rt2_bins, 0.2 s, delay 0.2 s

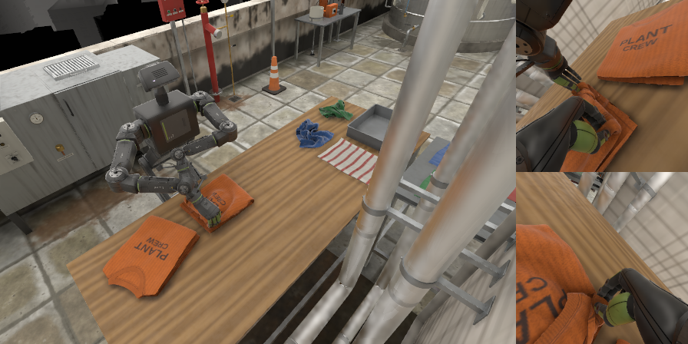R 611 -182 47, 0 -1 -100, 96 29 -1, 1, tips 16 41 123, 21 57 125, 4 56 125, -13 53 122, -28 54 110. L 407 -177 49, 0 0 -100, -95 30 0, 2, tips 16 -42 123, 21 -60 126, 4 -58 125, -13 -53 122, -28 -55 110. Base. Camera 1362 -583 1113, -53 50 -68, 71 71 -4

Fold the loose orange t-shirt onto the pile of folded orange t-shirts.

0 128 128 128 128 128 128 128 128 121 128 128 133 128 128 133 128 129 125 126 128 130 128 128 128 128 128 128 128 130 128 134 127 128 123 127 128 125 128 128 123 128 128 128 128 128 128 128
